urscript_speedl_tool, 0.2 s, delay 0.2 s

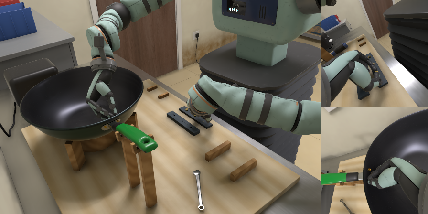R -140 380 549, 58 46 -67, -77 57 -27, 0, tips 12 35 104, 18 42 105, 3 44 105. L 92 511 689, 30 93 21, 58 0 -82, 0, tips 15 -29 90, 16 -45 92, 5 -37 58. Base. Camera 1397, -4 56 83, 100 7 0

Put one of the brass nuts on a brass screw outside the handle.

speedl(in_tool([0.000, 0.000, 0.000, 0.00, 0.00, 0.00]), a=5) # right
rq_move(255) # right
set_thumb([0.000, 0.000, 0.000]) # right
set_index([0.000, 0.000, 0.000]) # right
set_middle([0.000, 0.000, 0.000]) # right
speedl(in_tool([-0.044, 0.024, -0.041, -0.24, -0.59, 0.08]), a=5) # left
rq_move(255) # left
set_thumb([0.000, 0.000, 0.000]) # left
set_index([0.000, 0.000, 0.000]) # left
set_middle([0.000, 0.000, 0.000]) # left
set_base([0.000, 0.000, 0.00])
